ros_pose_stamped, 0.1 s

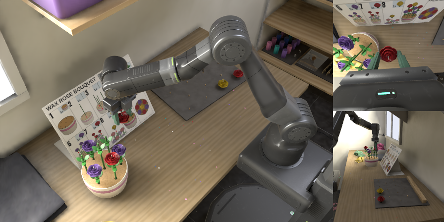R 530 374 1061, 0 -1 -100, 4 -100 1, 48. Base. Camera -121 824 1988, 45 -47 -76, -72 -69 0
pose: {position: {x: 0.5297, y: 0.3742, z: 1.0608}, orientation: {x: 1.000, y: 0.019, z: -0.001, w: 0.003}}
gripper: {position: 0.0482}
base: {forward: 0.0000, left: 0.0000, turn_left: 0.000}

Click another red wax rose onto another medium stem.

pose: {position: {x: 0.5339, y: 0.4228, z: 1.0766}, orientation: {x: 1.000, y: 0.023, z: 0.002, w: 0.001}}
gripper: {position: 0.0421}
base: {forward: 0.0001, left: 0.0000, turn_left: 0.000}
